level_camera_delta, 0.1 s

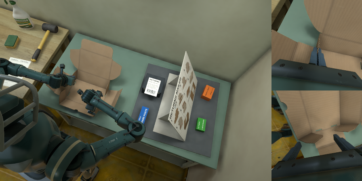R -181 1157 459, 8 98 19, 33 -20 92, 110. L -365 1188 664, 20 78 60, 95 1 -33, 2. Base. Camera 1262, 4 90 43, 100 -5 0

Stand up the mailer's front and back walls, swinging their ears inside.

R505499517499500500500 L500500500501500500498 B500500500
